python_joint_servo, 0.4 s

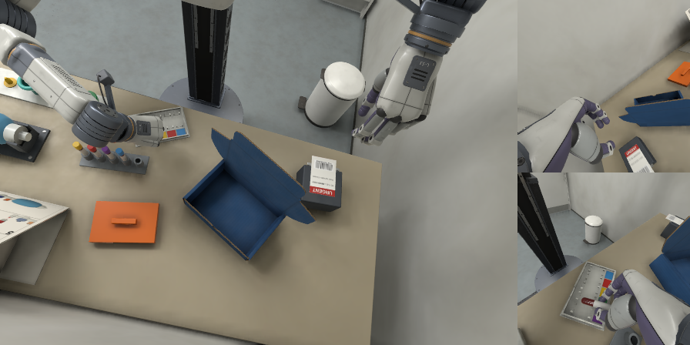R joints 61 20 -75 85 92 -90 -43, 428 -34 861, -24 -35 -91, -39 89 -24, 2, tips 15 35 124, 16 58 126, 7 45 63, -10 43 56, -22 41 51. L joints 11 106 14 111 99 -73 25, 459 424 1215, 0 0 -100, -100 0 0, 30, tips 15 -24 124, 24 -69 125, 7 -70 125, -10 -40 66, -21 -39 60. Torso joints 712. Camera 745 222 1612, -34 10 -93, -20 96 18
right.servo_j([1.063, 0.355, -1.309, 1.486, 1.613, -1.579, -0.754])
right.gripper.move(0.002)
right.move_thumb(0.015, 0.035, 0.124)
right.move_index(0.016, 0.058, 0.126)
right.move_middle(0.007, 0.045, 0.063)
right.move_ring(-0.010, 0.043, 0.056)
right.move_little(-0.022, 0.041, 0.051)
left.servo_j([0.189, 1.847, 0.238, 1.937, 1.727, -1.268, 0.437])
left.gripper.move(0.030)
left.move_thumb(0.015, -0.024, 0.124)
left.move_index(0.024, -0.069, 0.125)
left.move_middle(0.007, -0.070, 0.125)
left.move_ring(-0.010, -0.040, 0.066)
left.move_little(-0.021, -0.039, 0.060)
torso.move(0.712)

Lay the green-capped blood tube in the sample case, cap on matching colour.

right.servo_j([0.980, 0.309, -1.271, 1.294, 1.811, -1.686, -0.910])
right.gripper.move(0.000)
right.move_thumb(0.016, 0.043, 0.122)
right.move_index(0.017, 0.050, 0.123)
right.move_little(-0.021, 0.041, 0.052)
left.servo_j([0.190, 1.846, 0.237, 1.937, 1.726, -1.269, 0.437])
left.move_thumb(0.015, -0.025, 0.124)
left.move_index(0.024, -0.068, 0.125)
left.move_middle(0.006, -0.069, 0.125)
left.move_little(-0.021, -0.039, 0.059)
